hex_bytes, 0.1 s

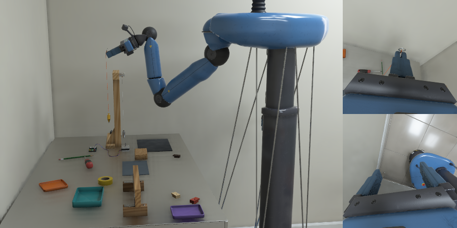R 591 591 2500, 1 100 5, 59 4 -81, 94. L -309 112 2134, -90 43 -3, -11 -15 98, 3. Base. Camera 1430, 0 19 98, 100 1 0

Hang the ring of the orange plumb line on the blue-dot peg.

8008008008008008000007378197317F88227F1F5C800800800
